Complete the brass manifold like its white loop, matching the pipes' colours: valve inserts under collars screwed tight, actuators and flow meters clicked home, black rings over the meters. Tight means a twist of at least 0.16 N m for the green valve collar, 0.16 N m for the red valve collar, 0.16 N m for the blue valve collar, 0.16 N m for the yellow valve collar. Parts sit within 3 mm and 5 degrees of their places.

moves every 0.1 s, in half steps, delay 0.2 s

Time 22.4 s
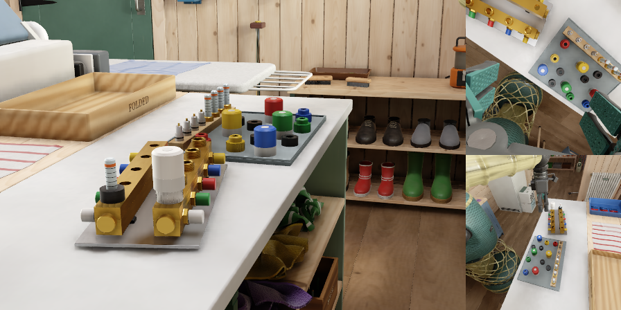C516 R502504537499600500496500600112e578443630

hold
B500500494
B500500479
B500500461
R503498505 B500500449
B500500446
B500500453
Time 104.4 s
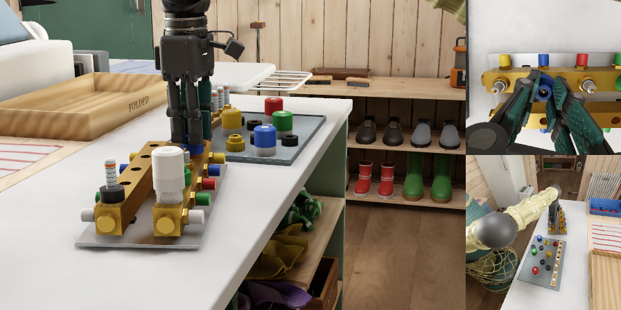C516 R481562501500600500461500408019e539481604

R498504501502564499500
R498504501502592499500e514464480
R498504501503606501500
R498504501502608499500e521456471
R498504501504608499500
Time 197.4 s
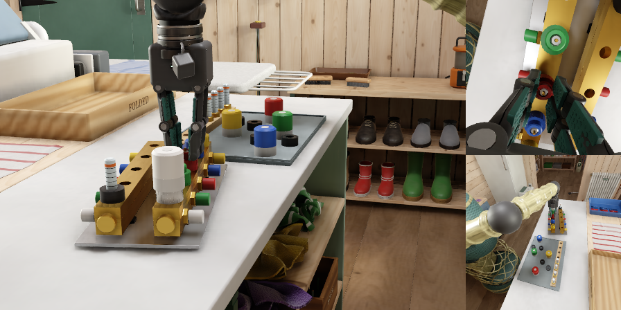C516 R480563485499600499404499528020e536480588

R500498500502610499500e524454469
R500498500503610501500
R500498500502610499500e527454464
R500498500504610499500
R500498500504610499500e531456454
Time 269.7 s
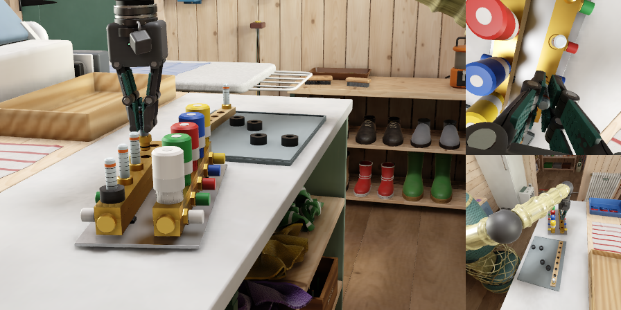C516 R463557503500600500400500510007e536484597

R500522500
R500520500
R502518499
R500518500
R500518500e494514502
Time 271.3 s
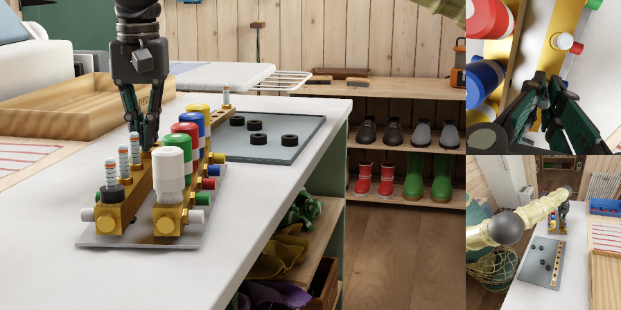C516 R463564503499600500400499510007e535486597

R500496500
R500494500
hold
hold
R500494500499500498515
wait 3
R499492498
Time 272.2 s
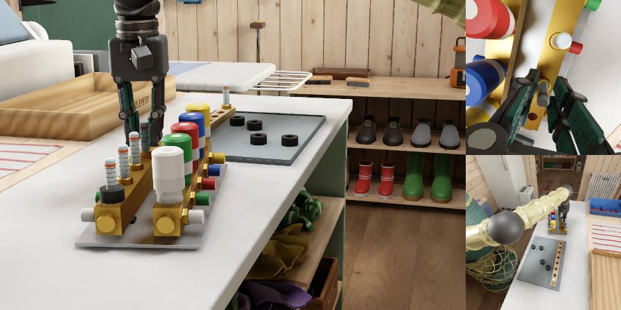C516 R463563503500600500400500510022e535486597

R500474500e503494501
R502458499e505488502
R503450501e509482501
R505452518500500500513e514478514
R512462542500502500500e521478537
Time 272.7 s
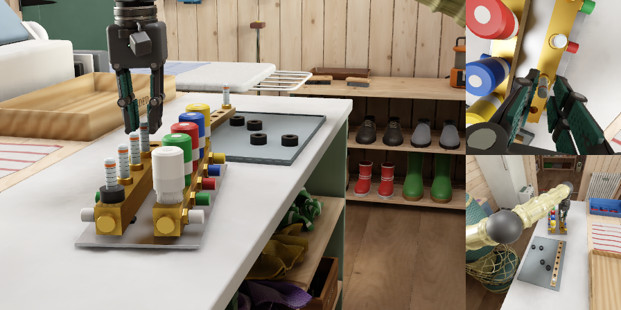C516 R463556503500600500400500510022e535485597

R519474570500504500500e526480563
R523482592500506500500e534484581
R527488603e540488592
R529492609502504499500e543492593
R529494609502506499500e546494591
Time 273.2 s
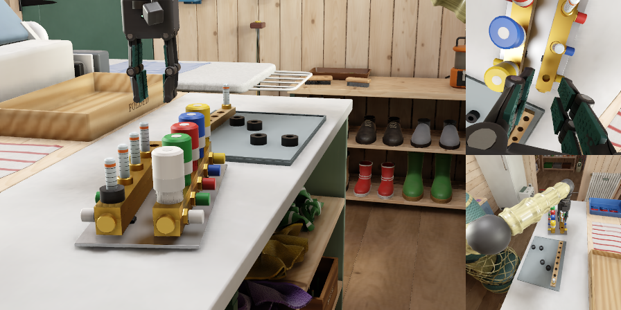C516 R467548520500600500401500513035e542479610

R529498607500506500500e547498589
R529502607499506498500e551504587
R529502609501506497500e551506583
R529504609502504499500e554508580
R529504607502504499500e556510579
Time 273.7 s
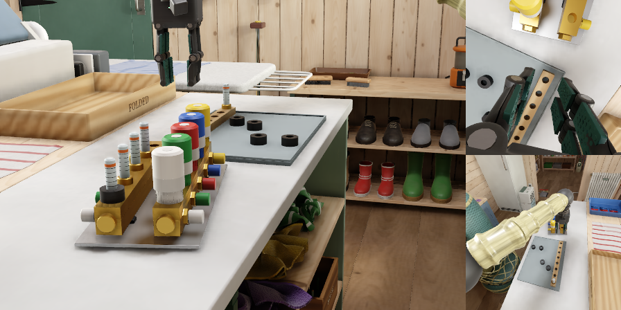C516 R475548549500600499402500518035e555478635

R529506609502506499500e558514576
R529506609500506500500e561516573
R529508607499506498500e561518569
R529510607501506497500e559520565
R528512605502504499500e561524562
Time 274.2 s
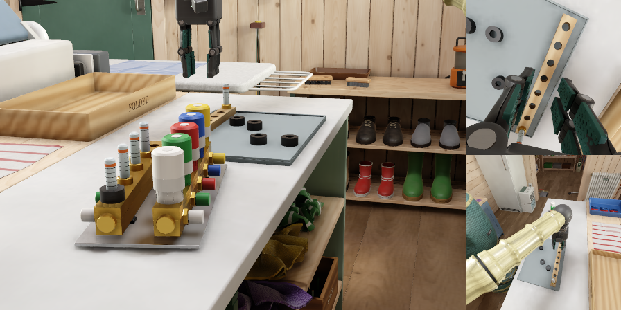C516 R483550579499600499403499523035e571481657

R528514605502504499500e564526561
R526514601502506499500e560528554
R525516591502506499500
R520518574502506499500
R515518556500506500500
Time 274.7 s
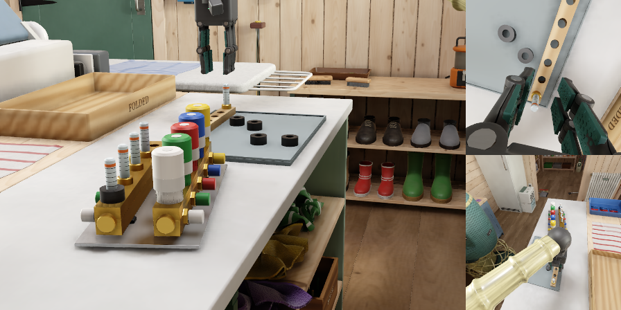C516 R491553608500600500404500528035e588488674

R510514537500504500500
R505512519
R502506506502502499500
hold
hold
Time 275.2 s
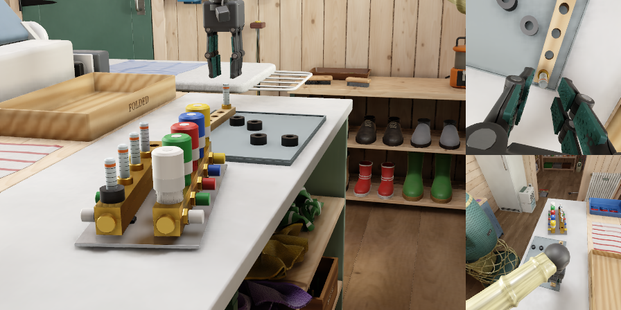C516 R494558619500600500405500531035e597492681

R500516500500500500489e497512503
R500534500e496518506
R500548500e496520506
R501552497e493520505
R501540497
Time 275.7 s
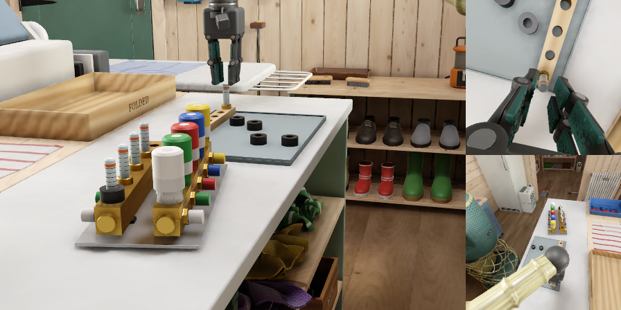C516 R494563620500600500405500532024e596494681

R501524497
R501510497
hold
R500500500
R500500500500500500476
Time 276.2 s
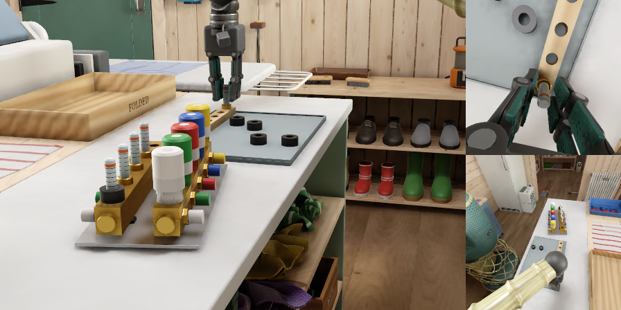C516 R494570619500600500405500532024e595497682

hold
hold
hold
hold
hold
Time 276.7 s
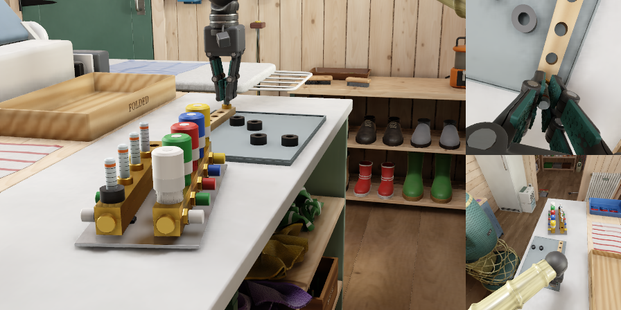C516 R494571619500600500405500532007e595498682

R500484500
R499468496
R496464484
R492468469
R485470444500498500500e468480474
R479470423500496500500e453476462
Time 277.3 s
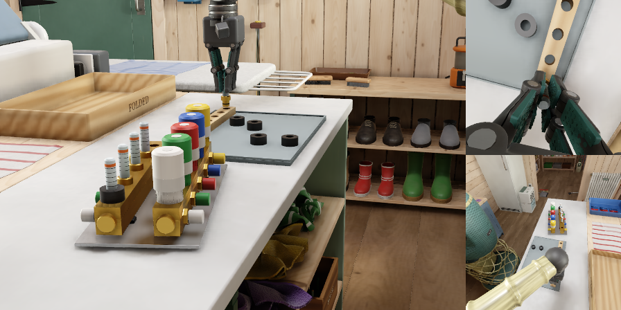C516 R493565617500600500405500532007e595495681

R473474409500496500500e443472453
R471478402500494500500e439472447
R472482399500494500500e437476443
R472484401500494500500e441478441
R472484399498494501500e442478439
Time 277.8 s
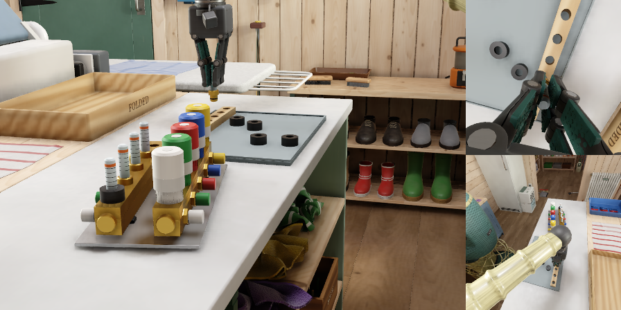C516 R487558595500600500404500528007e582488670

R472484399499494503500e443480436
R472486399501494502500e444484434
R470488400500494500500e445488431
R470490400498494501500e447488429
R472492399498494501500e448492428
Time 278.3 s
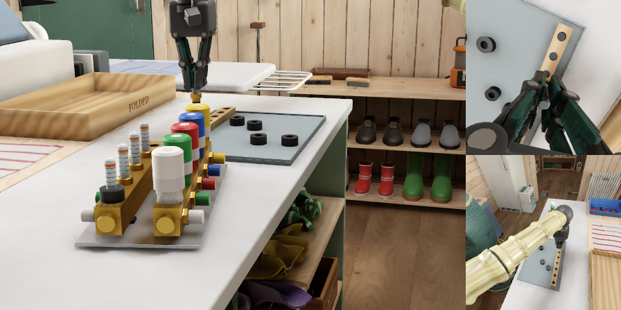C516 R479554568500600501403500522007e566482652

R472492401500494500500e450494425
R472496399500494500500e451496423
R472500399498494501500e453500422
R473502403499494503500e457504422
R476506415499494503500e464506428
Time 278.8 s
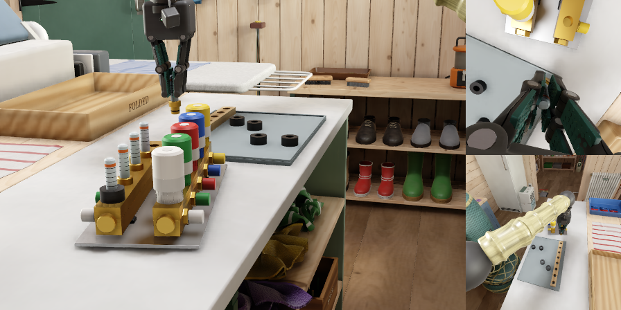C516 R471552541501600500401501517007e551480631

R480510426e468510439
R485514446500494500500
R490518463500494500500
R494516479498496501500
R497510493
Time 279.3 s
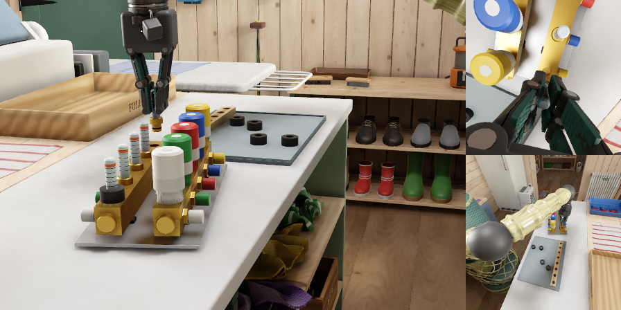C516 R465555521500600501401500511007e541482613

R499504498
R500502500
hold
hold
hold
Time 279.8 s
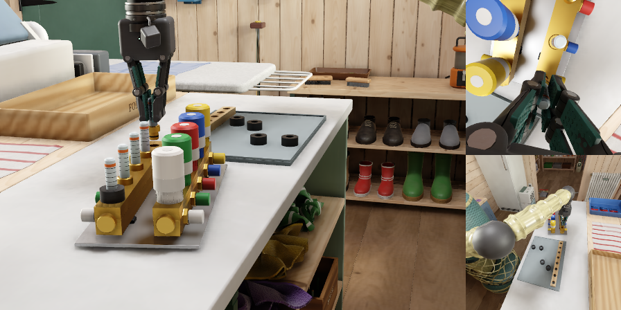C516 R464557519500600500401500510007e540484611

hold
R500508500
R501516502
R501522502
R500520500
R502518499e494512502
R502518499e494512502
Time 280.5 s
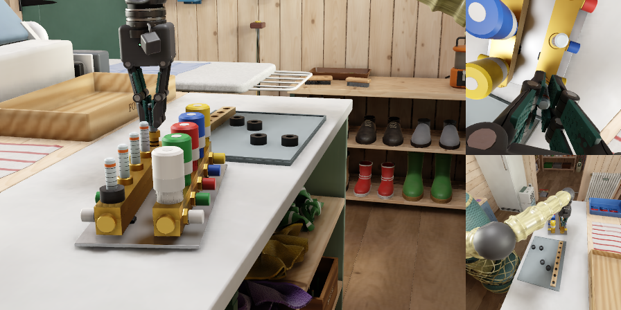C516 R464560519500600500401500510007e539485611

R500520500e496510500
R500520500e496510500
R500526500
R501534502
hold
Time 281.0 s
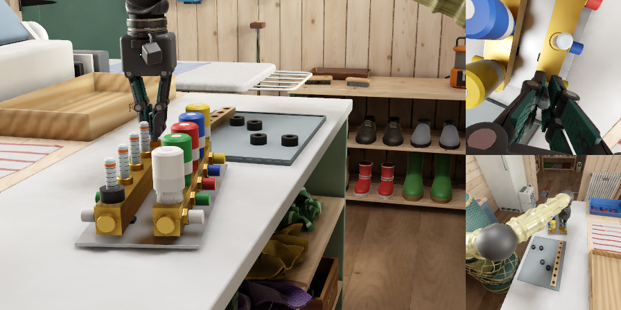C516 R464563519500600500401500510007e539487611

R501532502
R500520500
R500508500
R500506500
hold
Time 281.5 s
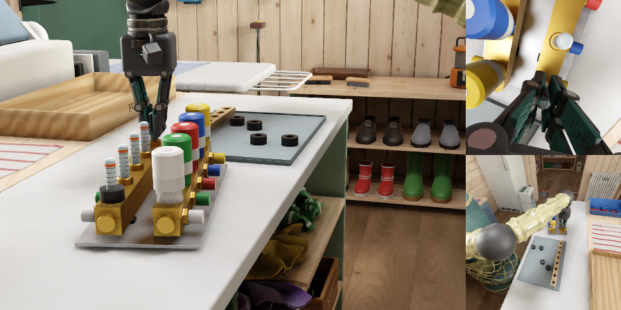C516 R464563519499600500401499510007e539486611

hold
R501500502
R500496500
R500494500
hold
hold
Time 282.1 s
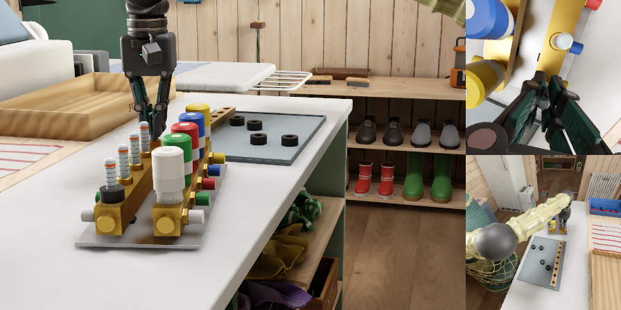C516 R464563519499600500401499510007e539486611

R500494500502500499514
hold
hold
hold
R500494500
R502480499e501498504
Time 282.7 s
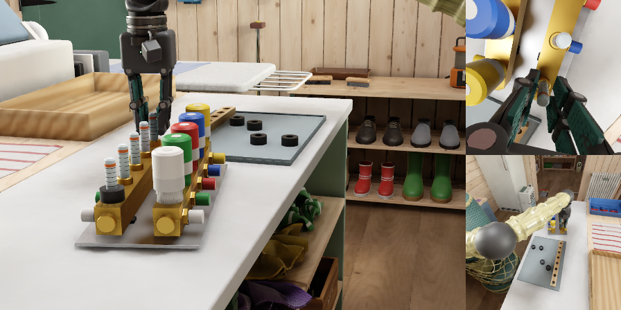C516 R464562519500600501401499510021e539485611

R502458499e506490504
R503442501e511480502
R510438509
R526448524
R546466540500502500500
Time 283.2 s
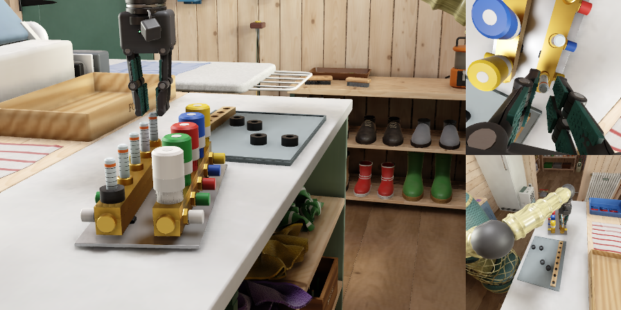C516 R465553520500600501401500510021e540483611

R565486556e543482571
R574500564499504498526e547488583
R575512567499504498500e550494584
R575520567500504500500e551498581
R577528565499504498500e553502580
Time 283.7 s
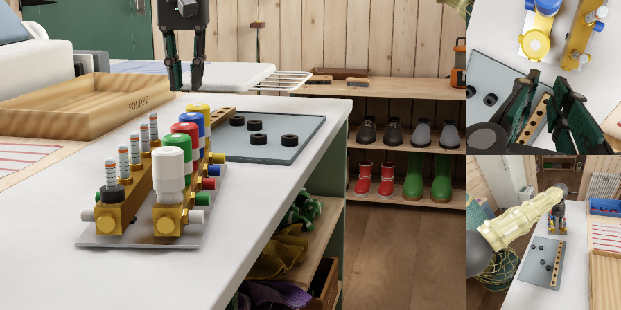C516 R480547533499600500401499513025e550476626

R577532565499504498500e550506573
R571536562501504497500e548510569
R565538556501504497500e544514562
R557538549501504497500e538516554
R545536538502504499500
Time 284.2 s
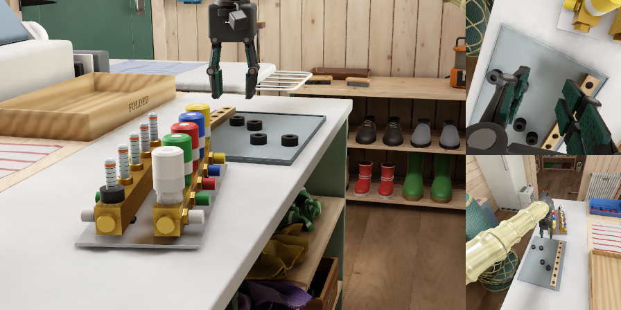C516 R500556550499600500401499516047e565477647

R532530526502504499500
R519522516
R509516507499502498500
R503510503
hold
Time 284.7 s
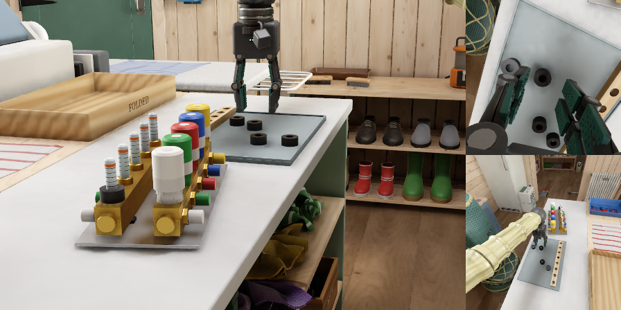C516 R509564558500600500402500519047e572480657

hold
hold
R500516500500500500493
R500536500e489516500
R502552499e484524502
R502556499e483524500
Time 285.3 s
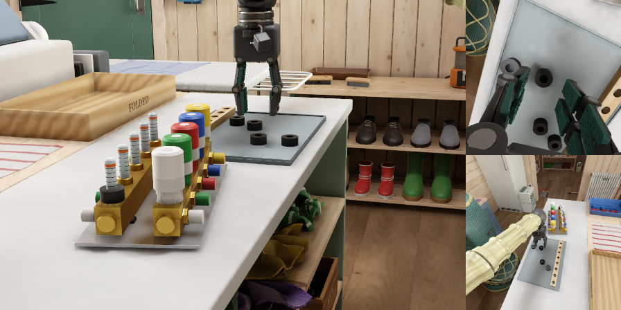C516 R509566559500600500402500520047e572481657

R500542500e489516500
R499526498e493510498
R499512498e496506500
Re498502501
hold
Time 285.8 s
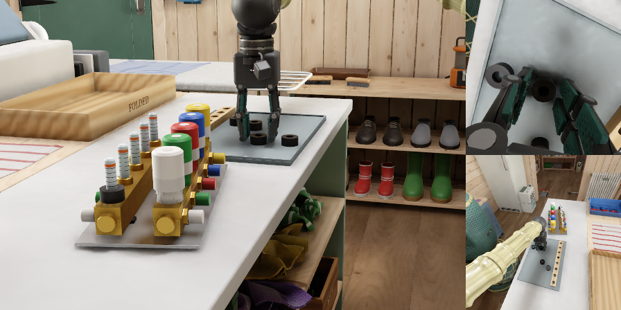C516 R509578559500600500402500520040e568486657

R502500499501500502460
hold
hold
hold
R500498500
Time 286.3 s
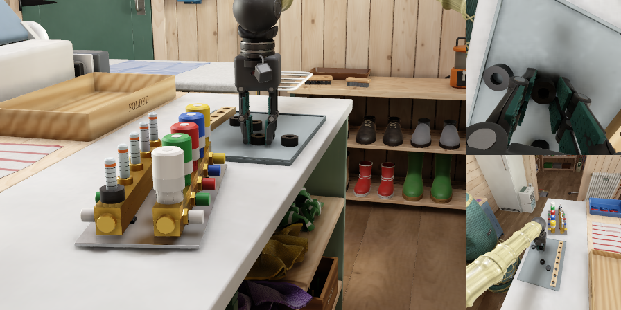C516 R509579559499600500402499520029e568486657

hold
hold
hold
R499484498
R499464496
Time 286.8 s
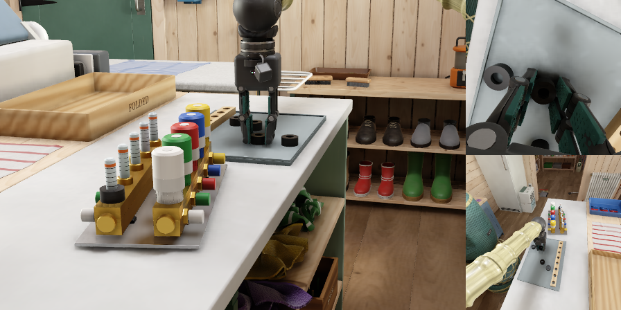C516 R509578559499600500402499520028e568486657

R496440491e509480495
R490424480e506474487
R480416465499498498500e494466468
R472418449e482464453
R462428435502498499500e468466439
